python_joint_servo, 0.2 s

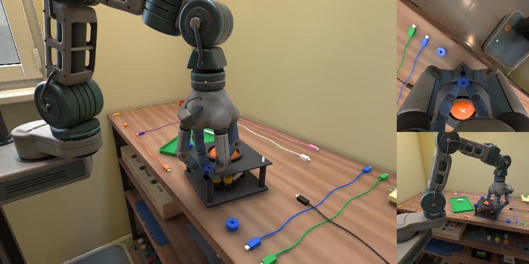R joints 60 -2 12 104 0 64 -137, 336 -449 97, 0 0 -100, 18 98 0, 23, tips 0 -20 157, 21 0 157, 0 21 157, -20 0 158. Torso joints 573. Base. Camera 95 -787 345, 50 78 -38, 83 -55 -3
arm.servo_j([1.045, -0.033, 0.208, 1.821, -0.005, 1.116, -2.396])
arm.gripper.move(0.023)
arm.move_thumb(0.000, -0.020, 0.157)
arm.move_index(0.021, 0.000, 0.157)
arm.move_middle(0.000, 0.021, 0.157)
arm.move_ring(-0.020, 0.000, 0.158)
torso.move(0.573)
base.move(0.000, 0.000, 0.000)

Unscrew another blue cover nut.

arm.servo_j([0.974, 0.073, 0.205, 1.827, -0.008, 1.113, -1.931])
arm.gripper.move(0.029)
arm.move_thumb(0.000, -0.023, 0.157)
arm.move_index(0.024, 0.000, 0.157)
arm.move_middle(0.000, 0.025, 0.157)
arm.move_ring(-0.024, 0.000, 0.158)
